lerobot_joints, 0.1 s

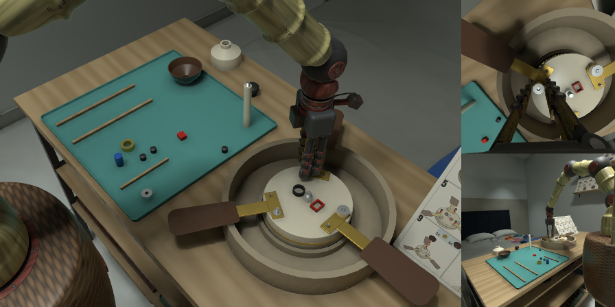R joints 10 31 32 76 0 41 -165, 668 -107 99, 1 0 -100, -42 -91 0, 32. Torso joints 254. Base. Camera 135 -542 868, 40 54 -74, 79 -61 -1
{"j1.pos": 9.6, "j2.pos": 31.0, "j3.pos": 31.9, "j4.pos": 75.5, "j5.pos": -0.1, "j6.pos": 40.9, "j7.pos": -164.7, "grip.pos": 24, "t1.pos": 253.7, "forward.pos": 0.0, "left.pos": 0.0, "turn_left.pos": 0.0}

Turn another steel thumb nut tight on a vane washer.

{"j1.pos": 9.6, "j2.pos": 31.0, "j3.pos": 31.9, "j4.pos": 75.5, "j5.pos": -0.1, "j6.pos": 40.9, "j7.pos": -164.6, "grip.pos": 0, "t1.pos": 253.7, "forward.pos": 0.0, "left.pos": -0.2, "turn_left.pos": 0.0}
